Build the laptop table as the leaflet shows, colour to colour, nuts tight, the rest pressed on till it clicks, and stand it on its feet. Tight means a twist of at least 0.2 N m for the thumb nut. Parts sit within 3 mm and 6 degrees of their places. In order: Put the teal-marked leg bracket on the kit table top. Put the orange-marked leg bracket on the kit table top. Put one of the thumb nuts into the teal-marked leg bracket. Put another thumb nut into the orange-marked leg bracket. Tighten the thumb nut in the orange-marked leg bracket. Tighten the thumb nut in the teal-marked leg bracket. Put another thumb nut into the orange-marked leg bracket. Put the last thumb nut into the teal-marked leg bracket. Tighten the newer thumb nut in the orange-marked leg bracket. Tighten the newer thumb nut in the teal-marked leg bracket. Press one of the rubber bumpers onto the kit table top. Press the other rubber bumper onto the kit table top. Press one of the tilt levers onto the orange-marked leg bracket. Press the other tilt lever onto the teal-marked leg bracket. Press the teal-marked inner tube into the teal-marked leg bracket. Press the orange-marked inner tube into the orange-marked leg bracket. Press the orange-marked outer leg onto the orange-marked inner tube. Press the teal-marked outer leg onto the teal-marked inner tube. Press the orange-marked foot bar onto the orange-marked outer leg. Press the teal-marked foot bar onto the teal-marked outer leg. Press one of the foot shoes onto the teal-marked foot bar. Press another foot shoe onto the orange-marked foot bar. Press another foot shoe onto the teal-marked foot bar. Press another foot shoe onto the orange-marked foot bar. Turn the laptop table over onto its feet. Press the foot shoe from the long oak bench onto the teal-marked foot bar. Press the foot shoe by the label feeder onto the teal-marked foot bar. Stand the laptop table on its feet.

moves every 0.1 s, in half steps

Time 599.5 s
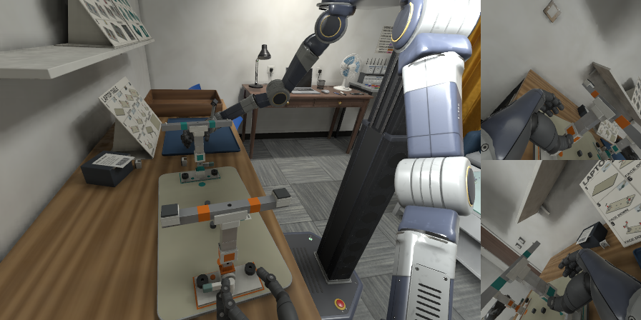C530 R464592438523507403403494477053t515507625i520588627m504564617r488571619l473577609e545557490 L507592301458508591591506541051t515486624i521420626m504420626r488420622l473418609e584552321

Rt500479499i495518498m502473459r502463456l507458471
Rt500484498i496514497m502486468r502477453l505467456
Rm501497486r501494472l502485463
Rm500499493r501499491
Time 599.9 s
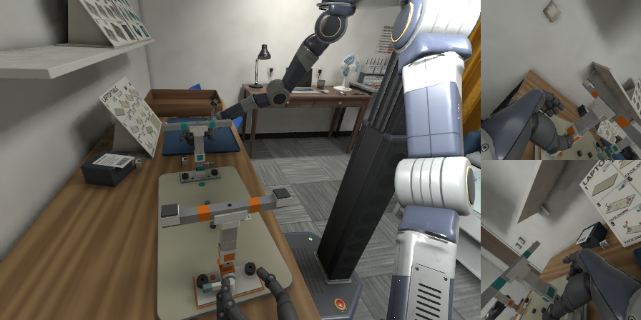C530 R464592438523507403403494477071t515488623i515605624m506543579r490541570l479538565e545557490 L507592301458508591591506541051t515486624i521420626m504420626r488420622l473418609e584552321

Rm500500495r500500498
R502498501503498504500t500508501i500496501r500500497l500501496
R496494503513490521500t500516501i500488501
R491492504524482539500t500515501i500488501r500500498
